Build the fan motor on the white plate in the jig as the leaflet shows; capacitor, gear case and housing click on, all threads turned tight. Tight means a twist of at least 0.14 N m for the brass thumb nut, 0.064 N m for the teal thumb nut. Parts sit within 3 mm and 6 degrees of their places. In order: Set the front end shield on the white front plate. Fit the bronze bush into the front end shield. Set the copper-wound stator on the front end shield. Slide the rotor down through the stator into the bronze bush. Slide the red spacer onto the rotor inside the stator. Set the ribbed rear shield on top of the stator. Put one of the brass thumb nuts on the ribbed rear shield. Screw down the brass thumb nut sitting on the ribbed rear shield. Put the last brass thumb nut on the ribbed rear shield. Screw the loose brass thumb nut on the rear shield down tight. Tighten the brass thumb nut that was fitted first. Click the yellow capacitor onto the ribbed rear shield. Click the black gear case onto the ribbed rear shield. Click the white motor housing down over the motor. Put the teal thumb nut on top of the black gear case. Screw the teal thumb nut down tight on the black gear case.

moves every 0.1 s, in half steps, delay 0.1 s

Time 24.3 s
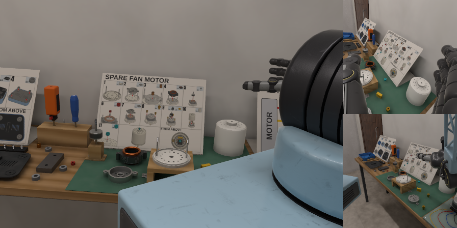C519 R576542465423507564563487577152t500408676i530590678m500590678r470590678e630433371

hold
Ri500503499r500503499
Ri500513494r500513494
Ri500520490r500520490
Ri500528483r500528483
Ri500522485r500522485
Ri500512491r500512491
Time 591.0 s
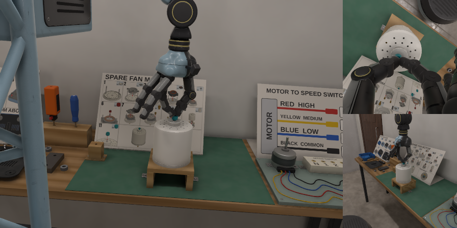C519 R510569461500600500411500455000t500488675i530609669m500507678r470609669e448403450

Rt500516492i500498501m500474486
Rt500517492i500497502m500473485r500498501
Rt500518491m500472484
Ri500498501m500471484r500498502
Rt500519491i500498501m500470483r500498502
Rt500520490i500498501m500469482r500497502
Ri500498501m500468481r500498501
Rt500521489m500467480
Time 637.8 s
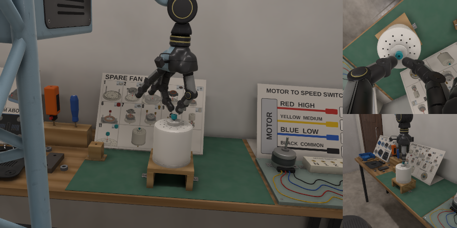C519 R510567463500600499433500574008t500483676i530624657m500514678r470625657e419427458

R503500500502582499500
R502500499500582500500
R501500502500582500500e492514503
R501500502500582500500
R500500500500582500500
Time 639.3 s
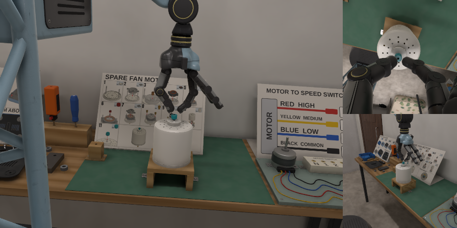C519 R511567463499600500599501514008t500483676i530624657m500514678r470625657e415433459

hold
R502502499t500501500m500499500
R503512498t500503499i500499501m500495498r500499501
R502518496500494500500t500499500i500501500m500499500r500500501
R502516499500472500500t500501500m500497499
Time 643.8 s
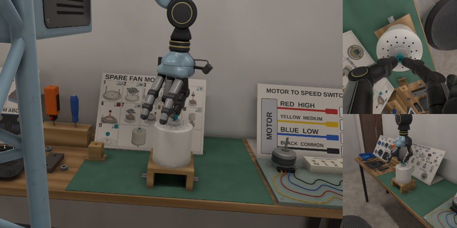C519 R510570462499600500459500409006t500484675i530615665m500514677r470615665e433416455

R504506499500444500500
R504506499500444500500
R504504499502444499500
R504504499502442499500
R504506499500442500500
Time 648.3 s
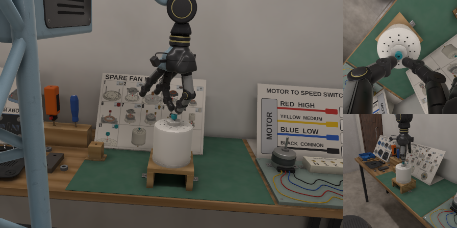C519 R510566463500600500446500584008t500483676i530624657m500514678r470624657e420425457

R501500502500582500500
R502500499499582498500
R502500499500582500500
R502500499500582500500
R502500499500582500500
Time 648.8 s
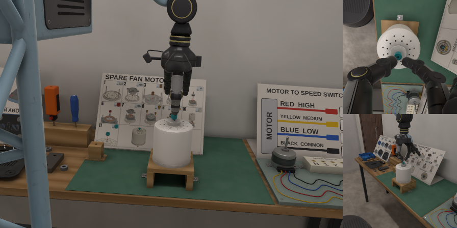C519 R510566463500600500519500598008t500483676i530624657m500514678r470624657e418428458

R500500500502582499500
R500500500502582499500e491510502
R502500499500582500500
R502500499500582500500
R502500499500582500500e487520503
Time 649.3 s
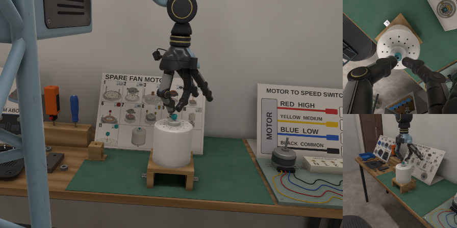C519 R511566463500600500581500558008t500483676i530624657m500514678r470624657e417430458

R500498497500580500500e478530504
R498500501500554500500
R501500502500522500500
R502500499500504500500
hold
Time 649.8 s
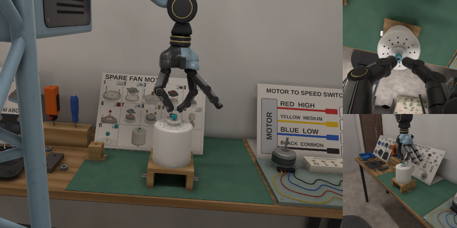C519 R511566463500600500599500514008t500483676i530624657m500514678r470624657e414434459

hold
hold
R500502500t500501500
R502510499t500503499m500496499
R500520497500498500500t500501500m500500501
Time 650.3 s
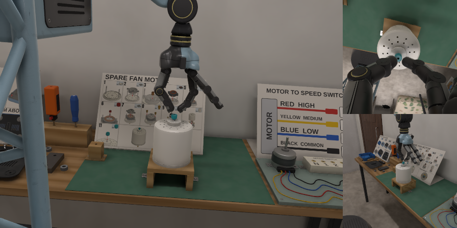C519 R511567463500600500599500514008t500483676i530624657m500514678r470624657e414435459

R500520497500482500500t500503499i500500501m500495498
R500512500500460500500t500509497i500495504m500487495r500494505
R500508500500446500500t500500501i500501500m500501500r500501500
R500506500500442500500t500499501i500501499m500500501r500501499
R500506500500442500500t500502499i500498502m500495498r500498501
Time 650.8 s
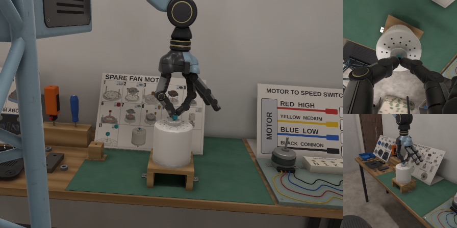C519 R511569462500600500591500543001t500487675i530623658m500511676r470622659e416435460

R498506501500442500500t500503499i500493506m500493498r500492506
R498506501500442500500t500504498i500492506m500492497
R498506501500442500500t500503499i500492506m500493498r500492506
R500506500500442500500i500492506m500494498r500492505
R500506500500442500500i500492505m500495498r500492505
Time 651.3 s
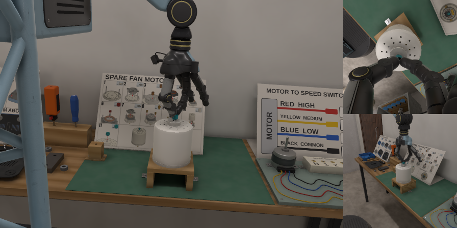C519 R511569462500600501557500582000t500487674i530615665m500509676r470614665e417433459

R500506500500442500500t500502500i500492505r500492505
R500504500500442500500i500492505m500496499r500494504
R500506500500442500500i500492505r500495503
R500506500500442500500t500502500i500493504m500497499r500495503
R500506500500442500500t500501500i500498501m500498500r500497502
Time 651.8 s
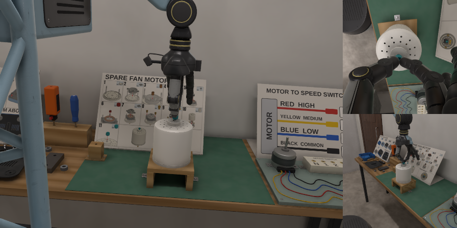C519 R510569462500600501508499600000t500487675i530602673m500509676r470604671e418431459

R500506500500442500500t500499500i500504498m500500501r500502500
R500506500500442500500i500508495m500501500r500506497
R500506500500442500500i500510494m500502501r500509495
R500504500500442500500i500509494r500509494
R500504500500442500500t500501500m500498500
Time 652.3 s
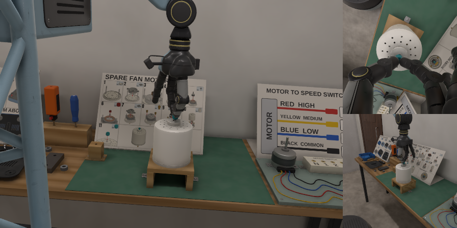C519 R510569462500600501456499590000t500486674i530609669m500509676r470609669e419429459

R500506500500442500500t500504499i500498501m500494498r500498501
R500506500500442500500i500492505r500492505
R500506500500442500500t500503499m500496498
R500506500500442500500t500502500i500492505m500497499r500492505
R500506500500442500500t500500501i500494503m500498499r500494503
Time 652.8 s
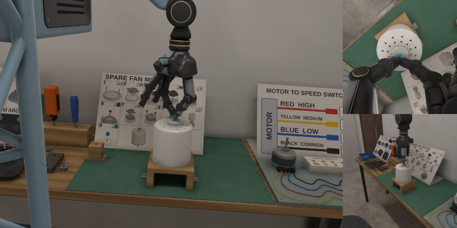C519 R510569462500600501417499556000t500488674i530606671m500509676r470606671e421427458

R500504500500442500500i500497501m500498500r500497502
R500506500500442500500i500501500r500500499
R500506500500442500500t500499500i500504498m500499500r500503498
R500506500500442500500t500498501i500506497m500500501r500506496
R500506500498442501500i500507495m500501501r500508495
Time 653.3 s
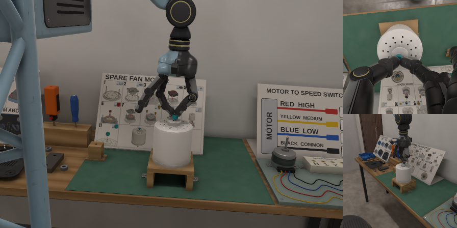C519 R510569462500600501400500506000t500488674i530604672m500509676r470603672e422425458

R500504500500442500500t500498501i500509495m500502501r500509495
R500506500500442500500i500508494r500508495
R500506500500442500500i500507495r500507495
R500506500500442500500i500506495m500502501r500505496
R500504500500442500500i500508493m500502501r500505497
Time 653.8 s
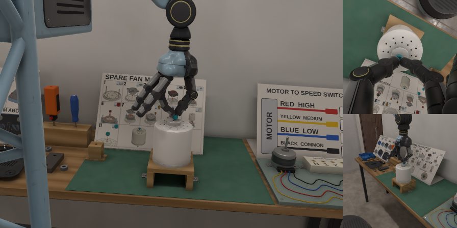C519 R510569462500600501411500455000t500488674i530613667m500510676r470615664e424423457

R500504500498442501500i500509493r500504497
R500506500498442501500
R500506500500442500500r500501499
R499506498501442502500m500500501
R499506498500442500500r500499500
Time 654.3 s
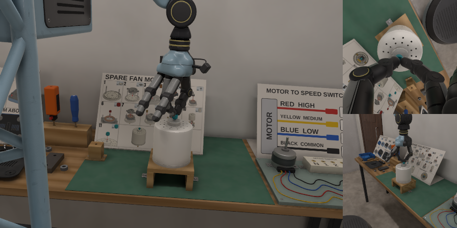C519 R510569462500600500445501416000t500488674i530621661m500510677r470620661e427420457

R502504499500442500500i500500499r500498502
R500506500498442501500r500498502
R500506500498442501500r500499501
R500506500500442500500
R500506500500442500500r500501499
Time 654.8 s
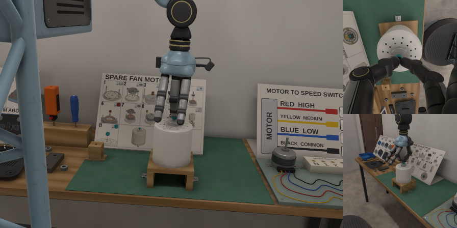C519 R510569462500600500495500400000t500487674i530616664m500510677r470618662e430417456

R500504500498442501500t500498501i500506495
R500506500498442501500m500501500r500502498
R500506500500442500500
R500506500500442500500i500505496r500502499
R499506498500442500500
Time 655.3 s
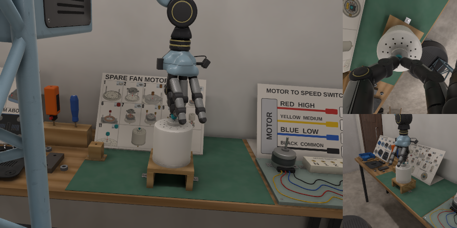C519 R511569462500600501546500411000t500488674i530619662m500511677r470620661e434413455

R500506500498442501500m500501501
R500506500498442501500m500499500r500500499
R500506500500442500500t500498501r500500499
R499506498500442500500i500499500m500499500r500499500
R499504498500448500500r500499501
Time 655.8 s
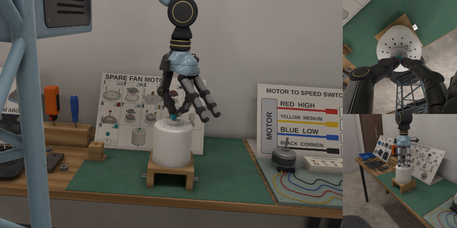C519 R511569462500600501584500447000t500488674i530622659m500511678r470621660e439410453

R499506498498470501500
Ri500499501
Ri500500501
Rr500501499
R500498500t500497502m500501500
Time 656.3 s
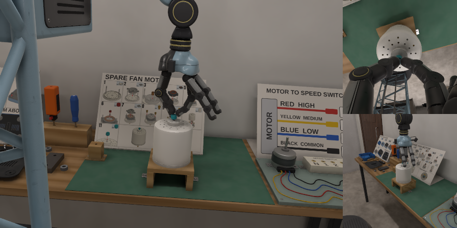C519 R511569462500600500593500463000t500488674i530621660m500511678r470620661e440409453

R499488498t500494502i500501499m500504500r500502498
R499484498500510500500t500491501i500503497m500509500r500503497
R499488498500542500500t500490500i500504496m500510500r500504497
R499496498499572498500t500492500i500503497e463524511
R500500500499584498500e457536516
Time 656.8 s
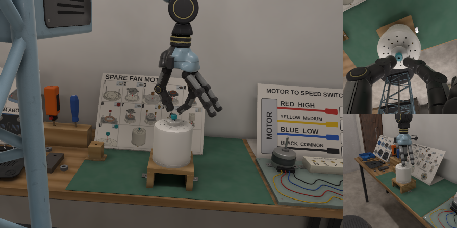C519 R511566462499600500583501445018t500479676i530624658m500520678r470624657e436409453

R498500501500586500500
R500500500500586500500
R503500498499586498500
R497500500499586498500
R497500500500584497500
